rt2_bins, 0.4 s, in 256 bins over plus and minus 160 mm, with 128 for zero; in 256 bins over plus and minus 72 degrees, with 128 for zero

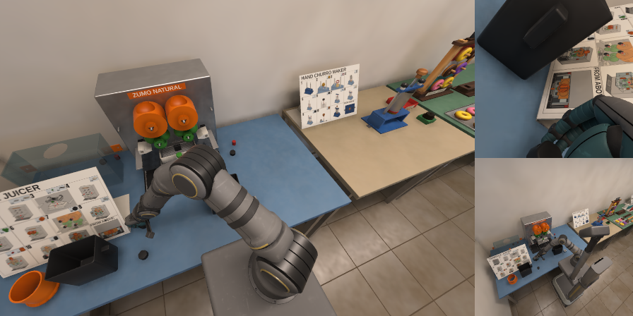R 393 387 52, 11 -6 -99, 33 94 -2, 26, tips 13 19 104, 18 57 106, 3 58 105. Base. Camera 11 133 784, 60 -23 -77, -36 -93 0

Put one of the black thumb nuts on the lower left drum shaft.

0 179 89 172 101 98 155 221 128 128 128 128 128 128 128 128 128 128 128 128
